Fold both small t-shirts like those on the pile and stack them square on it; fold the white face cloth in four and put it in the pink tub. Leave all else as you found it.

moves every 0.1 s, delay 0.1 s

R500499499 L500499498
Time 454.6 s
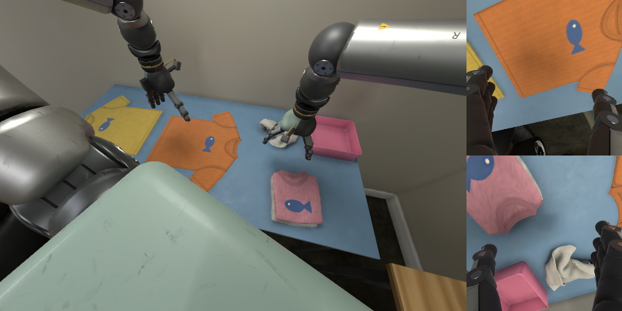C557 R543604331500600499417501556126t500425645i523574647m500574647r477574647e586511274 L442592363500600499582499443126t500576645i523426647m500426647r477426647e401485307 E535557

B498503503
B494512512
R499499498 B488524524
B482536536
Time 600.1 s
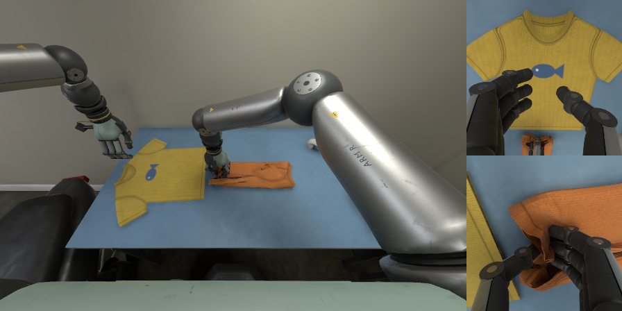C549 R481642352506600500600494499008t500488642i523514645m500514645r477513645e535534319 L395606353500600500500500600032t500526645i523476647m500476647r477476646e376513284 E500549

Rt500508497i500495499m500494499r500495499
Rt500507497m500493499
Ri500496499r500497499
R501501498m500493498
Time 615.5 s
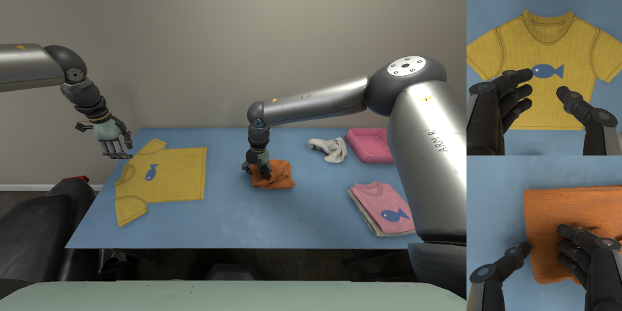C549 R522639352507600500600493504034t500473645i523525646m500525647r477526646e572529319 L395606353500600499500501600032t500526645i523476647m500476647r477476646e375513284 E500549

hold
hold
Rr500499501
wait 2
R501501499i500500501
hold
R501501499
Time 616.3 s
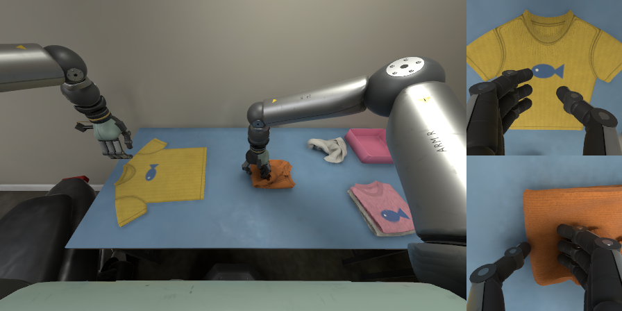C549 R523640352507600500600493504034t500473645i523525646m500525647r477525647e572529319 L395606353500600499500501600032t500526645i523476647m500476647r477476646e376513284 E500549

Rr500500499
R501501499
hold
hold
R501501498i500501500
hold
R501501499
Ri500501500r500501501
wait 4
Rt500503500i500499500m500498500r500498500
Rt500502499m500499500
R501502499t500508498i500497499m500496499r500496499
Rt500513496i500493499m500493499r500493498
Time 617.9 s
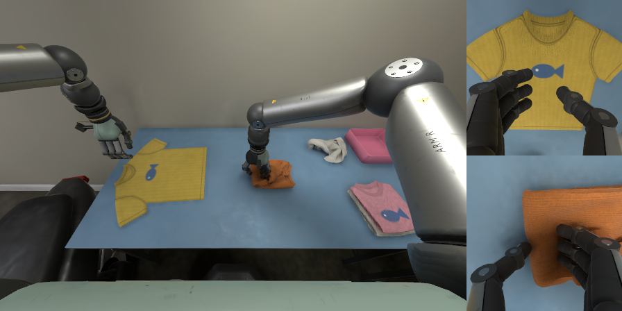C549 R523640352507600500600493504032t500474645i523524646m500525646r477524647e572529319 L395606353500600499500501600032t500526645i523476647m500476647r477476646e376513284 E500549

R500501498t500515495i500492498m500492498r500492497
R500500498t500512496m500493498r500493498
Rt500508498i500494499m500494499r500494499
R500501499t500505499i500495500m500495500r500495500
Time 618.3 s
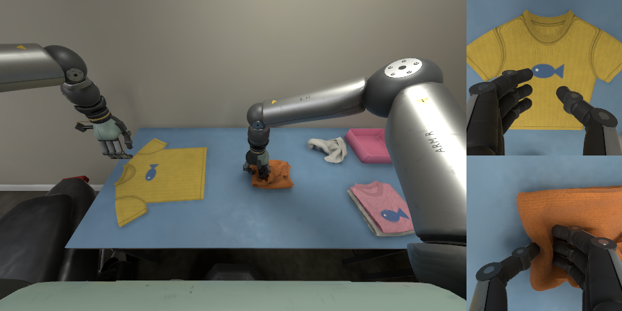C549 R523641352508600500600492504014t500487641i523518645m500519645r477517644e572530319 L395606353500600499500501600032t500526645i523476647m500476647r477476646e375513284 E500549

Rt500505499i500495500m500495500
Rt500505499i500495500m500494499r500496500
R501501499t500505499m500494499r500496500
Rt500505499i500495499m500494499r500495499
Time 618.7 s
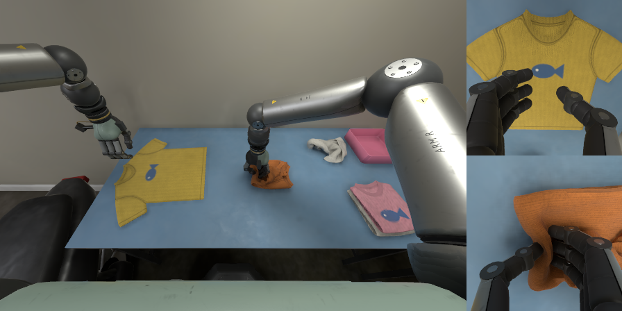C549 R523641352508600500600492504008t500490641i523514645m500516645r477513645e572530319 L395606353500600500500500600032t500526645i523476647m500476647r477476646e375513284 E500549

Rt500506498m500493499
R500501499i500495499r500496499
Rt500507498m500493498r500496499
Rr500496499
Ri500496499m500492498r500496499
Rt500508497i500495499r500495499
hold
hold
Rm500491498
hold
Rm500491497r500495498
Rt500509496i500495498
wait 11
R501497499
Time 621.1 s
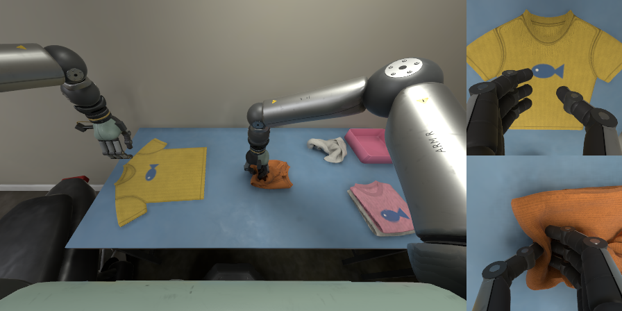C549 R523640352508600500600492504006t500491642i523510645m500515646r477510645e572530319 L395606353500600499500501600032t500526645i523476647m500476647r477476646e375513284 E500549

R502494499500500501500
R503492499500500502500i500496499
R504488499
R505485499500500502500
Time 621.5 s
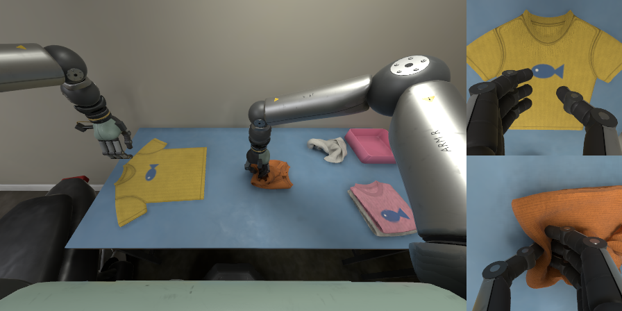C549 R523638352506600500600494504006t500491642i523510645m500515646r477509645e574528318 L395606353500600499500501600032t500526645i523476647m500476647r477476646e376513284 E500549

R505483499i500496499
R506483499500500501500
R506482499500500501500
R506482499
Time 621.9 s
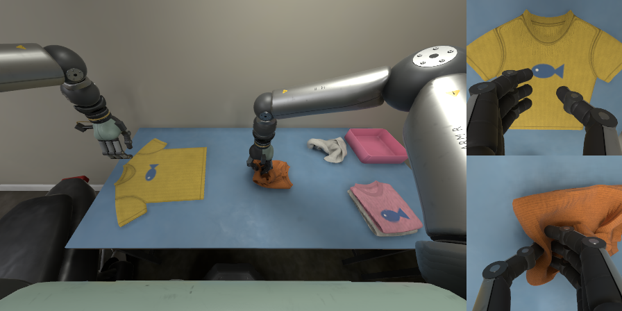C549 R525632352504600500600496504006t500491642i523509645m500515646r477509645e578524317 L395606353500600499500501600032t500526645i523476647m500476647r477476646e375513284 E500549

R507482499500500501500
R507481499500501501500
R509480499500502501500
R510479499500502501500
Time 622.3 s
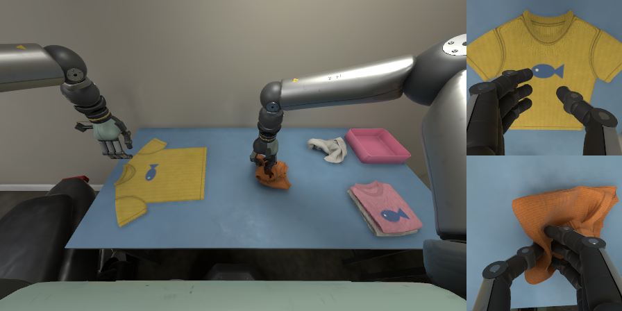C549 R528624352503600500600497503006t500491642i523509645m500515646r477509645e582520314 L395606353500600499500501600032t500526645i523476647m500476647r477476646e375513284 E500549

R511478499500502501500
R513476499500502501500m500491497
R514475499500503501500
R514475499
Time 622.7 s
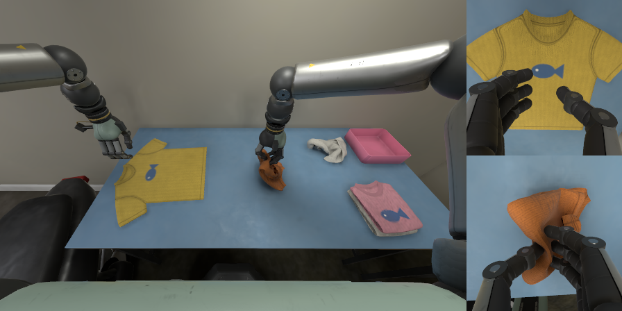C549 R532614352502600500600498500006t500491642i523509645m500515646r477508645e587515310 L395606353500600499500501600032t500526645i523476647m500476647r477476646e375513284 E500549

R514475499500502500500
R513476499500502500500
R512477499500502501500e506488490
R511479499500502501500
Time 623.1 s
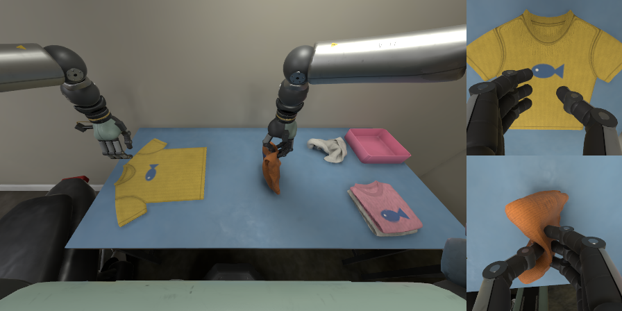C549 R538604352501600500600499497005t500491642i523509645m500514646r477508645e592510305 L395606353500600499500501600032t500526645i523476647m500476647r477476646e375513284 E500549

R509481499500503500500
R506485499500503500500
R504487499500503501500e499491495
R503490499500508501500e497489495
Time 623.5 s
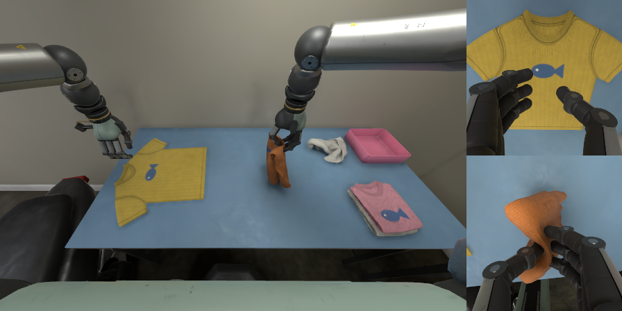C549 R541596352500600500600500493005t500491642i523509645m500514646r477508645e594506302 L395606353500600499500501600032t500526645i523476647m500476647r477476646e375513284 E500549

R502492498500514500500e496493498
R500493499500516500500
R500493500500516500500r500497499
R501494500500516500500
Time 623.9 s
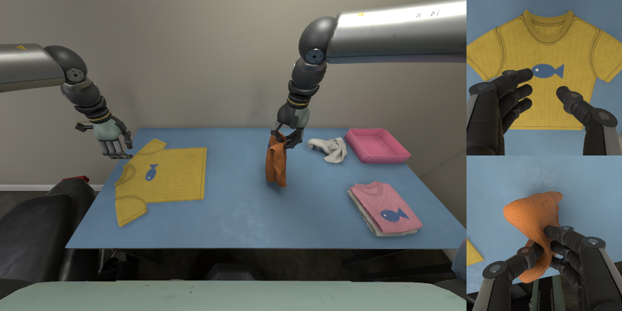C549 R542592352500600500597500475005t500491642i523509645m500514646r477508644e594503300 L395606353500600499500501600032t500526645i523476647m500476647r477476646e375513284 E500549

R501494499500516500500e496496499
R501494499500516500500e494492497
R501493499500516500500e495494498
R501494500500516500500e497499501
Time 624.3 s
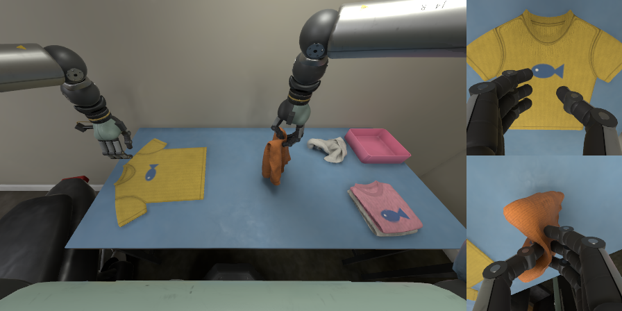C549 R542589352500600500588500452005t500491642i523509645m500514646r477507644e593501299 L395606353500600499500501600032t500526645i523476647m500476647r477476646e375513284 E500549

R501495500500516500500e498501502
R501495500500516500500e498501502
R500495500500516501500e496497500
R500495500500516501500e494493498
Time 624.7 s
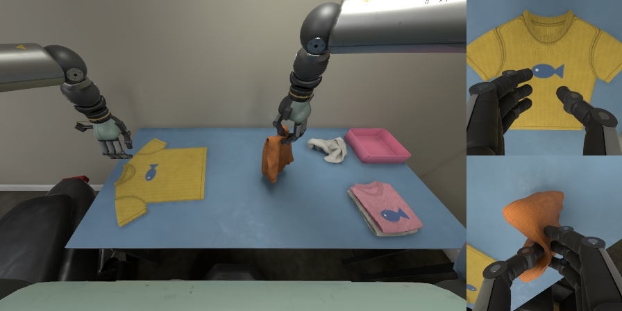C549 R542587353500600500573500432005t500492642i523508645m500514646r477507644e593500298 L395606353500600499500501600032t500526645i523476647m500476647r477476646e375513284 E500549

R501495499500517500500e495495500
R501496499500516500500e497500502
R501497500500516500500
R501497500500516500500
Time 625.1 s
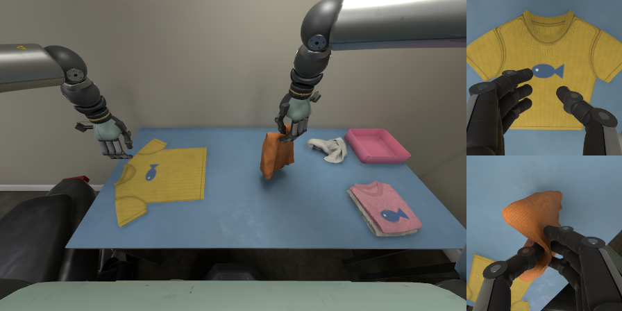C549 R542586353500600500554501416005t500492642i523508645m500514646r477507644e592498298 L395606353500600500500500600032t500526645i523476647m500476647r477476646e375513284 E500549

R501497500500517500500
R501497500500516500500e496498501
R501497499500516500500e494494498
R500497499500516500500i500497499
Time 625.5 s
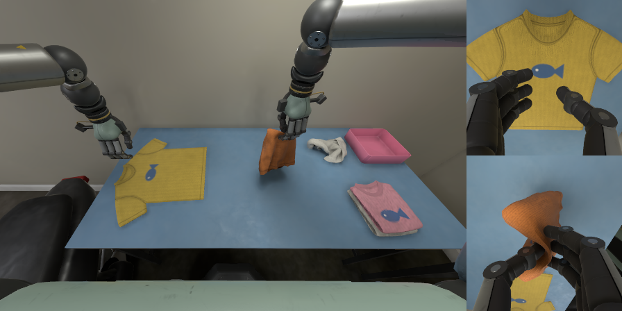C549 R542585354500600500531500405005t500492642i523508645m500514646r477507644e591499298 L395606353500600499500501600032t500526645i523476647m500476647r477476646e375513284 E500549

R500498499500515500500
R501499499500509500500
Rt500508497
R501499499
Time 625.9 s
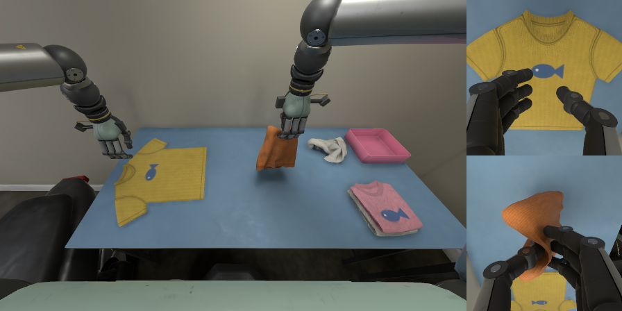C549 R542584354500600500511500401004t500492642i523508645m500514646r477507644e591498298 L395606353500600499500501600032t500526645i523476647m500476647r477476646e375513284 E500549

Ri500497499m500490497
Rr500497500
Ri500496499
Rt500509496r500497499
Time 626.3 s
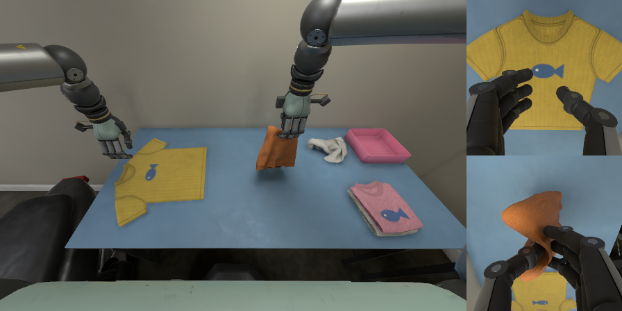C549 R542584354500600500511500401004t500492642i523508645m500515647r477506644e591498298 L395606353500600499500501600032t500526645i523476647m500476647r477476646e375513284 E500549

R502499498
Rm500489497r500497499
Ri500496498
Rm500489496
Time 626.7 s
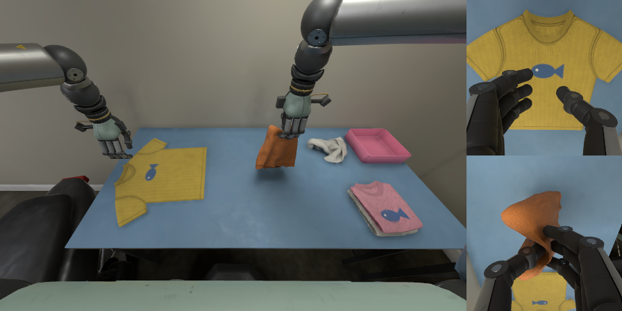C549 R542584354500600500511500401004t500493642i523508645m500515647r477505644e591498297 L395606353500600499500501600032t500526645i523476647m500476647r477476646e375513284 E500549

Rm500489496
Rt500510496
hold
hold
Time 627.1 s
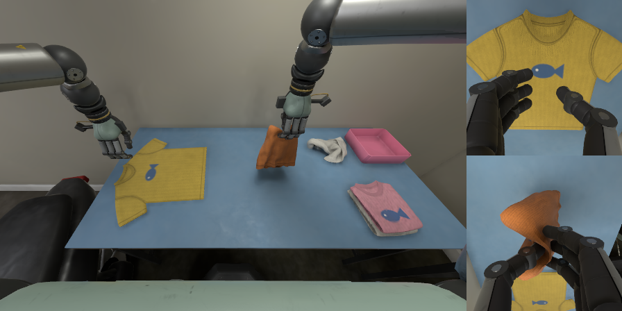C549 R542584354500600500511500401004t500492643i523507645m500514647r477505645e591498297 L395606353500600499500501600032t500526645i523476647m500476647r477476646e375513284 E500549

Ri500495499r500497499
Rm500488496
Ri500495498
Rt500510495
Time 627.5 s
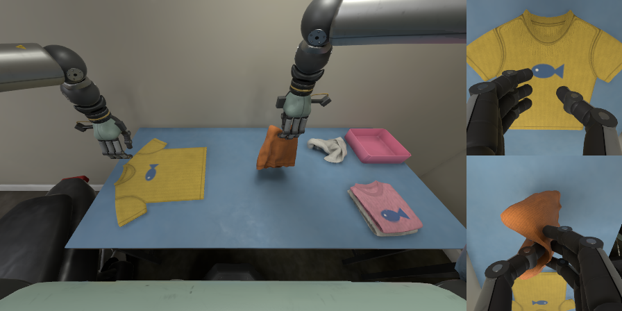C549 R542584354500600500511500401004t500493643i523507646m500514648r477504645e591498297 L395606353500600499500501600032t500526645i523476647m500476647r477476646e375513284 E500549

Rr500497499
hold
hold
hold
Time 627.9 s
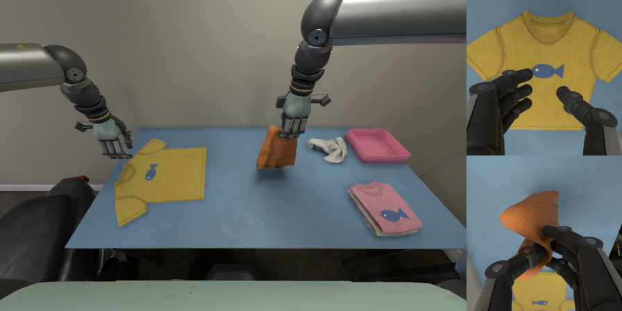C549 R542584354500600500511500401004t500493643i523507645m500514648r477504645e591498297 L395606353500600499500501600032t500526645i523476647m500476647r477476646e375513284 E500549

hold
hold
hold
hold
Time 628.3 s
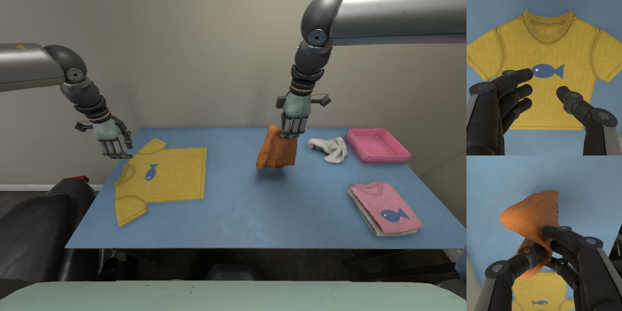C549 R542584354500600500511500401004t500493643i523507645m500514648r477504645e591498297 L395606353500600499500501600032t500526645i523476647m500476647r477476646e375513284 E500549

hold
B500499500
B498495500
B495486500
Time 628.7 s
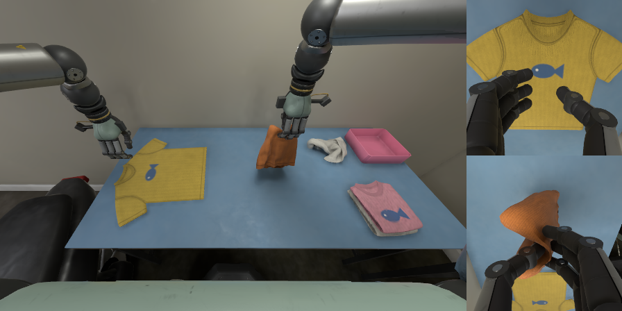C549 R542584354500600500511500401004t500493643i523507645m500514648r477504645e591498297 L395606353500600499500501600032t500526645i523476647m500476647r477476646e376513284 E500549

B492476500
B489468500
R505500498 B487460500
B484453500
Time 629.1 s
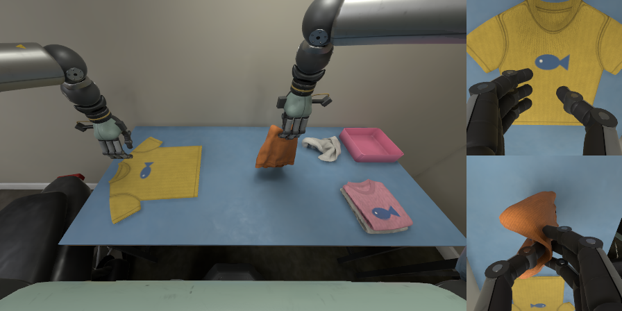C549 R543584353501600500511500401004t500493643i523507645m500514648r477504645e593498297 L396606353500600499500501600032t500526645i523476647m500476647r477476646e376513284 E500549

B482447501
B481442501
B480439501
B479437500
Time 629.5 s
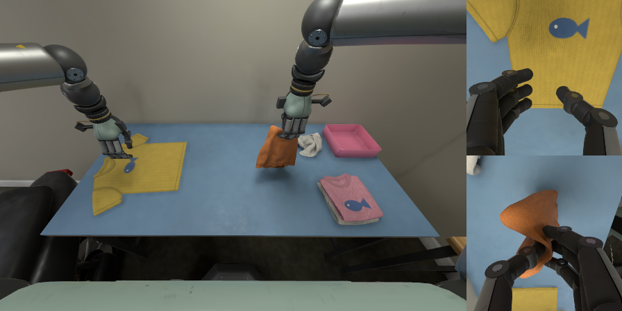C549 R543584354500600500511500401004t500493643i523507645m500514648r477504645e592498297 L395606353500600499500501600032t500526645i523476647m500476647r477476646e376513284 E500549

B478437500
B479438500
B479438501
B481441501
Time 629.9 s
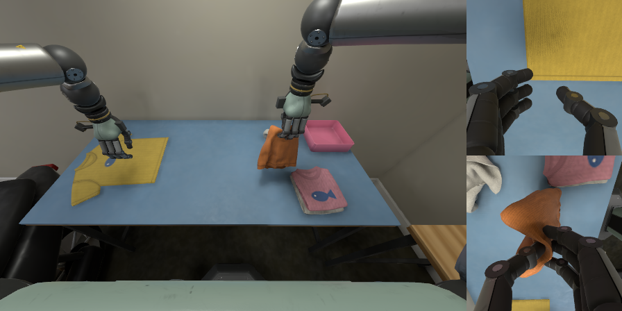C549 R542584354500600500511500401004t500493643i523507645m500514648r477504645e591498297 L395606353500600499500501600032t500526645i523476647m500476647r477476646e375513284 E500549

B482446500
B484453500
B486460500
B489468500
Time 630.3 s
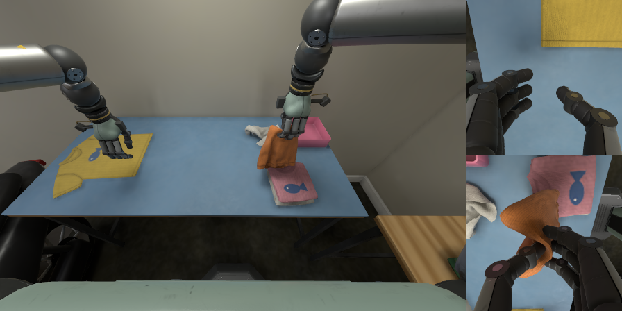C549 R542584354500600500511500401004t500493643i523507645m500514648r477504645e590498298 L395606353500600500500500600032t500526645i523476647m500476647r477476646e374513284 E500549

B492476500
B496486500
hold
hold
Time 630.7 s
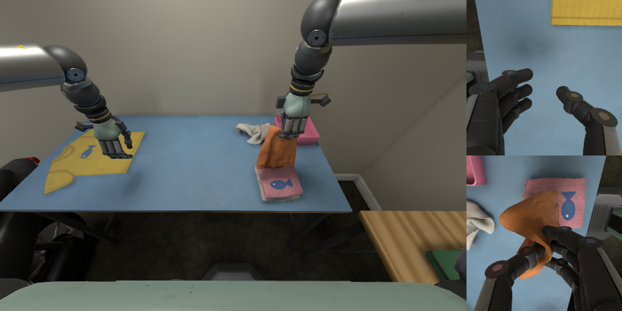C549 R542584354500600500511500401004t500493643i523507645m500514648r477504645e590498298 L395606354500600500500500600032t500526645i523476647m500476647r477476646e374513285 E500549

hold
hold
hold
hold
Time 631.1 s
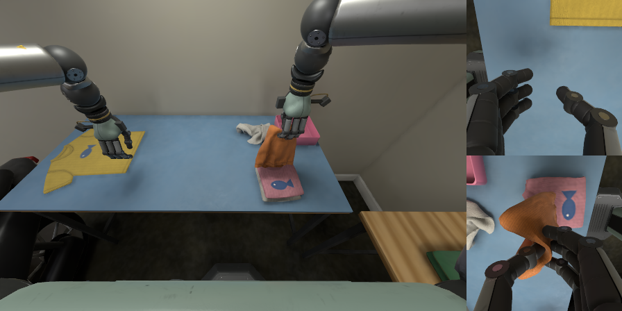C549 R542584354501600500511500401004t500493643i523507645m500514648r477504645e592498297 L395606353500600499500501600032t500526645i523476647m500476647r477476646e376513284 E500549

hold
hold
hold
hold
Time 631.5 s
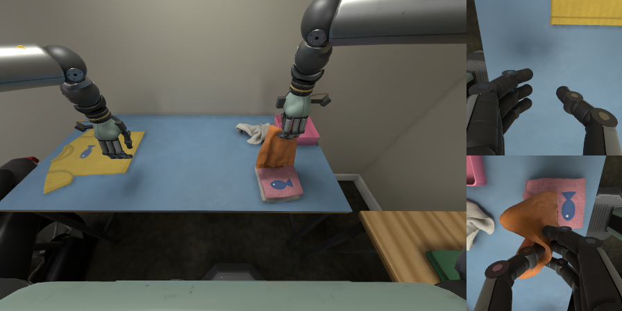C549 R542584354500600500511500401004t500493643i523507645m500514648r477504645e591498297 L395606353500600499500501600032t500526645i523476647m500476647r477476646e375513284 E500549

hold
hold
hold
hold
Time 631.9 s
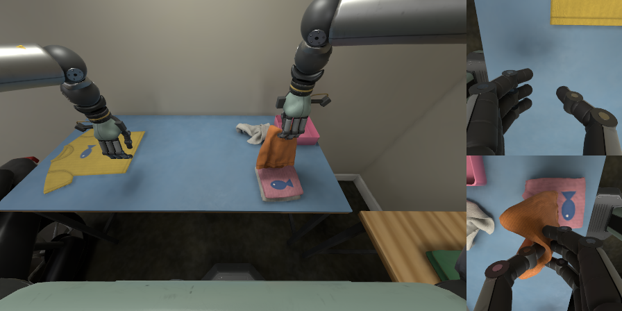C549 R542584354500600500511500401004t500493643i523507645m500514648r477504645e591498297 L395606353500600499500501600032t500526645i523476647m500476647r477476646e375513284 E500549

hold
hold
hold
hold
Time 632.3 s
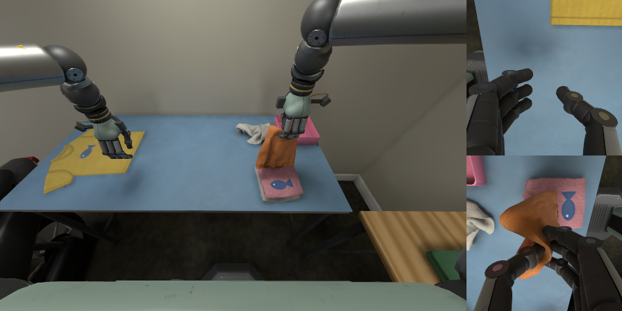C549 R542584354500600500511500401004t500493643i523507645m500514648r477504645e591498297 L395606353500600499500501600032t500526645i523476647m500476647r477476646e375513284 E500549

hold
hold
hold
hold
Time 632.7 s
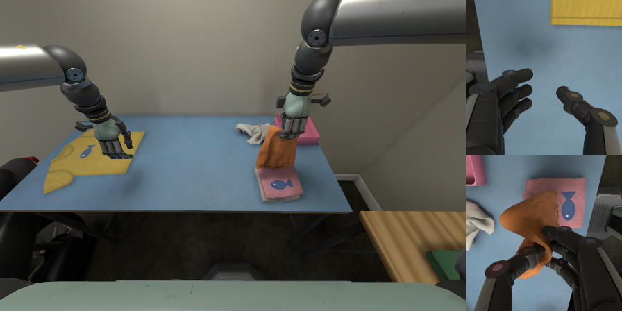C549 R542584354500600500511500401004t500493643i523507645m500514648r477504645e591498297 L395606353500600499500501600032t500526645i523476647m500476647r477476646e375513284 E500549

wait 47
R501499500 B499500500
R501499502 B497500500
R501499504 B494500500
R501499506 B492500500
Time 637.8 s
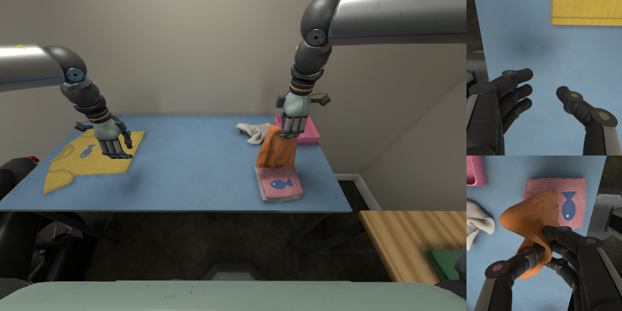C549 R542584355500600500511500401004t500493643i523507645m500514648r477504645e591498298 L395606353500600499500501600032t500526645i523476647m500476647r477476646e375513284 E500549

R501499508 B490500500
R501499510 B489500501
R502500512 B487500501
R502500512 B486500500
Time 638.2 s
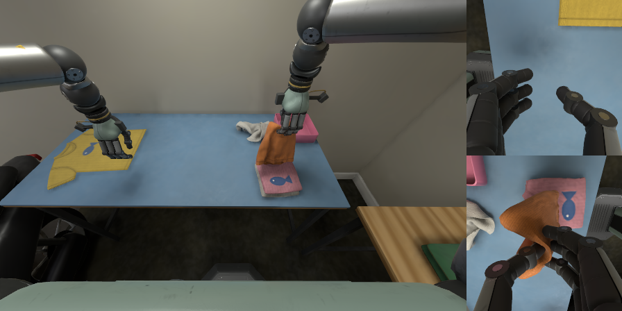C549 R542584359500600500511500401004t500493643i523507645m500514648r477504645e588498300 L395606353500600500500500600032t500526645i523476647m500476647r477476646e375513285 E500549

R502499513 B485501500
R502498513 B485501501
R501500514 B484500501
R501500514 B485500500
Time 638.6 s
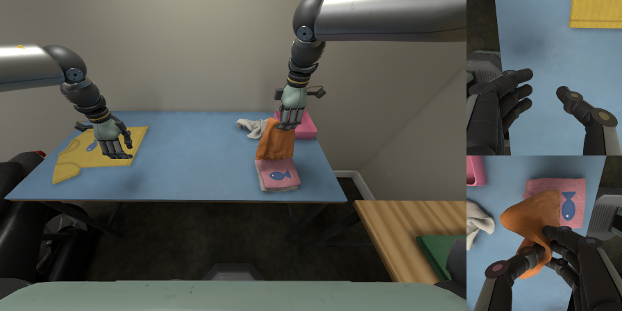C549 R543584366500600500512500401004t500493643i523507645m500514648r477504645e584499303 L395606353500600499500501600032t500526645i523476647m500476647r477476646e375513285 E500549

R503499513 B486500500
R502499513 B486500500
R501499511 B487500501
R502499508501501500500 B490500501
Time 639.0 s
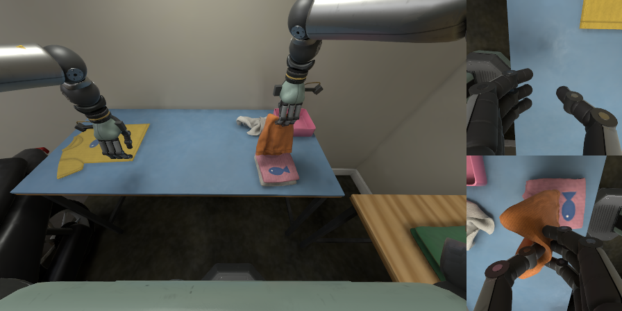C549 R543584372500600500511500401004t500493643i523507645m500514648r477504645e579501305 L395606353500600499500501600032t500526645i523476647m500476647r477476646e375513285 E500549

R502499508 B491500500
R501500507 B493500500
R501500504 B495500500
hold
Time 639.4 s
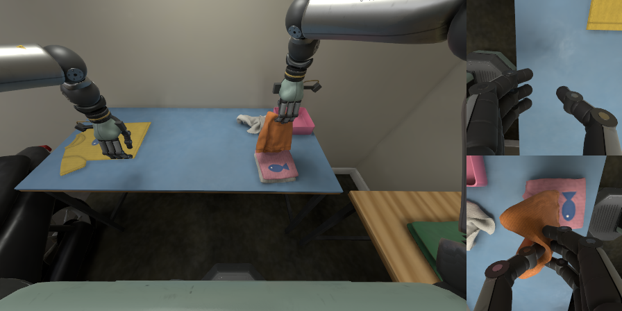C549 R543584376500600501511501401004t500493643i523507645m500514648r477504645e576502307 L395606353500600500500500600032t500526645i523476647m500476647r477476646e375513284 E500549

hold
hold
hold
hold
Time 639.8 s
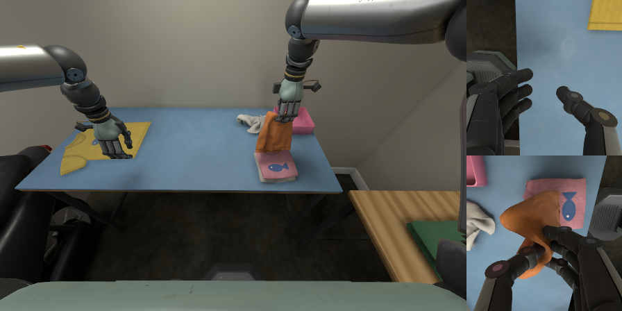C549 R543584376500600501511501401004t500493643i523507645m500514648r477504645e575502307 L395606353500600499500501600032t500526645i523476647m500476647r477476646e375513284 E500549

hold
hold
hold
hold
